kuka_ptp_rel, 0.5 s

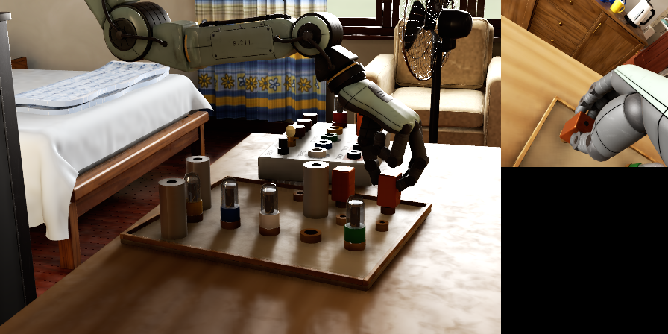R joints 7 29 68 -3 -60 5, 774 -76 71, 0 0 -100, 98 -20 0, 25, tips 19 35 148, 31 80 150, 9 80 150, -13 50 68. Torso joints 737. Camera 911 -1252 433, -29 91 -28, 95 30 -2

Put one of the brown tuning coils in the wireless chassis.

PTP_REL {A1 -4.00, A2 -3.94, A3 12.33, A4 -0.36, A5 -8.32, A6 0.50}
GRIP(10.9)
SET_ring({ring_x 0.0, ring_y 1.9, ring_z -0.6})
